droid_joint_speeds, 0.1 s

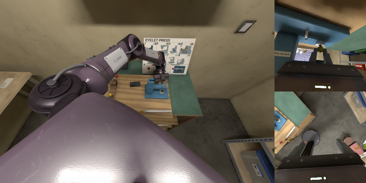R joints -11 138 28 112 -77 47 136, 416 -299 423, 0 0 -100, 0 -100 0, 110. L joints 82 17 -140 43 -28 78 19, 528 137 70, -47 -60 -64, 79 -61 -1, 21. Torso joints 851. Base. Head 40 59. Camera 108 42 686, 39 33 -86, 64 -77 0

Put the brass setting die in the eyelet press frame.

[0.00, 0.00, 0.00, 0.00, 0.00, 0.00, 0.00, 0.00, 0.02, 0.02, -0.01, 0.05, 0.02, -0.01, -0.04, 0.85, 0.000, 0.000, 0.000, 0.00, 0.00, 0.00]
